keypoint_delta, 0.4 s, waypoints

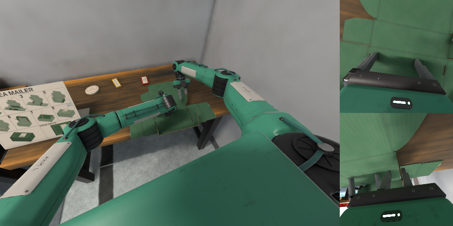R 95 613 621, 15 82 -55, 96 0 27, 30. L -32 647 506, -12 90 42, 96 0 27, 110. Base. Head -24 52. Camera 1445, 0 79 61, 100 0 0

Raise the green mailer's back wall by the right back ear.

R510499506511499503488499497 L499509500501502498501502499 B500500500 E501500
